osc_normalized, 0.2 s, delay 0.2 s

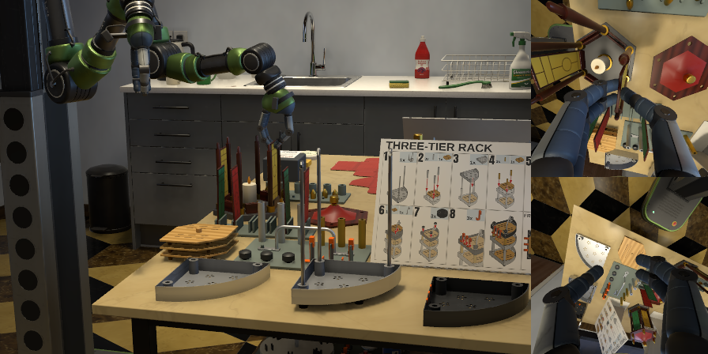R 402 -400 416, 0 0 -100, -49 87 0, 45, tips 0 -31 145, 12 31 147, -12 31 147. L 554 92 202, -14 0 -99, 99 1 -14, 0, tips 0 8 144, 12 -7 146, -12 -7 146. Base. Camera 1209 -2120 639, -29 93 -22, 96 29 -2

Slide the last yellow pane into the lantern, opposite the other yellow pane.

[0.000, 0.000, 0.000, 0.000, 0.000, 0.000, 0.28, 0.000, 0.000, 0.000, 0.000, 0.000, 0.000, 0.000, 0.000, 0.000, 0.004, 0.002, -0.034, 0.000, 0.000, 0.000, 1.00, 0.000, 0.000, 0.000, 0.000, 0.000, 0.000, 0.000, 0.000, 0.000, 0.000, 0.000, 0.000]
